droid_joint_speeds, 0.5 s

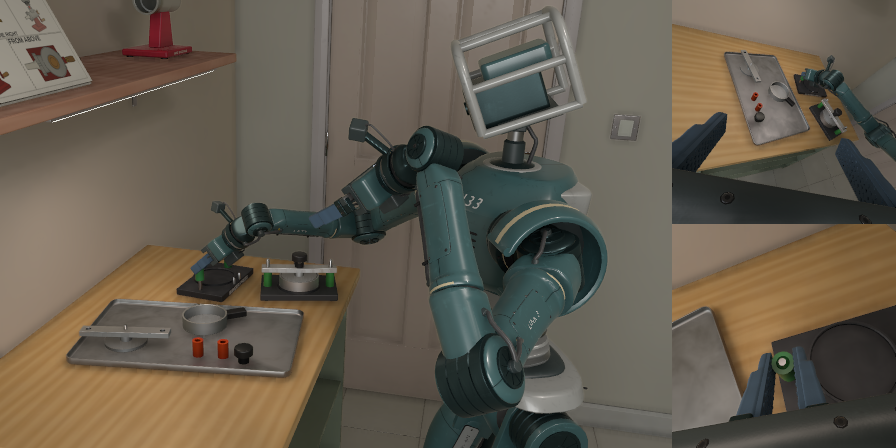R joints 34 47 -31 94 -163 75 56, 595 -419 80, 63 -37 -68, -51 -86 0, 19. L joints 74 52 -23 133 -83 83 43, 357 116 409, 48 -69 -54, -69 -68 27, 110. Torso joints 465. Base. Camera 542 1145 737, -16 -93 -33, -99 16 4

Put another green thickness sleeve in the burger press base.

[-0.02, 0.02, -0.12, -0.07, -0.03, -0.12, 0.10, 0.86, 0.00, 0.00, 0.00, 0.00, 0.00, 0.00, 0.00, 0.00, 0.000, 0.000, 0.000, 0.000]
